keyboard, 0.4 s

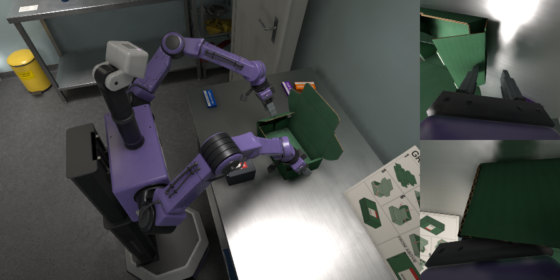R 362 962 576, 62 78 3, -35 24 91, 30. L 249 894 843, 42 88 -21, -22 33 92, 50. Base. Camera 1891, -2 80 61, 100 2 0

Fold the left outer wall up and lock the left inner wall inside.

R> x1 L> d10 f19 s43 k1 l1
